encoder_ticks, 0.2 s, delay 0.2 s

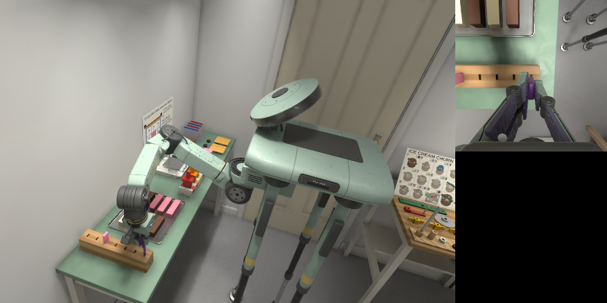R joints 1 114 -84 106 -62 100 15, 485 334 157, 0 -21 -98, -100 -1 0, 8. Torso joints 618. Base. Camera 139 878 947, 16 -83 -53, -95 -27 14
2059,3349,1094,3251,1346,3190,2223,8,618,0,0,2048

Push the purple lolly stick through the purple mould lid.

2141,3394,1169,3253,1410,3239,2231,0,618,0,0,2048
